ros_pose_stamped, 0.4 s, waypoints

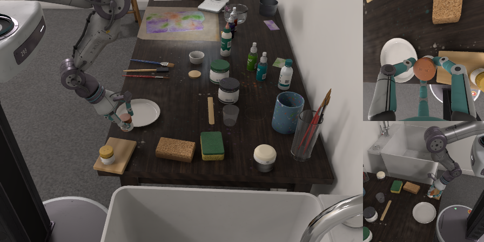R 323 110 828, 49 20 -85, -53 -70 -48, 34, tips 0 -23 123, 22 13 123, -21 12 123. Camera 550 -728 1558, -5 75 -66, 100 6 -1
pose: {position: {x: 0.3225, y: 0.1095, z: 0.8280}, orientation: {x: -0.900, y: 0.338, z: -0.203, w: 0.188}}
gripper: {position: 0.0345}
thumb: {thumb_x: 0.0000, thumb_y: -0.0227, thumb_z: 0.1226}
index: {index_x: 0.0219, index_y: 0.0126, index_z: 0.1228}
middle: {middle_x: -0.0207, middle_y: 0.0119, middle_z: 0.1227}

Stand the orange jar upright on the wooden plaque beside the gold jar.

pose: {position: {x: 0.3162, y: 0.0617, z: 0.8064}, orientation: {x: -0.878, y: 0.406, z: -0.198, w: 0.158}}
gripper: {position: 0.0194}
thumb: {thumb_x: 0.0000, thumb_y: -0.0209, thumb_z: 0.1219}
index: {index_x: 0.0169, index_y: 0.0096, index_z: 0.1218}
middle: {middle_x: -0.0173, middle_y: 0.0110, middle_z: 0.1213}
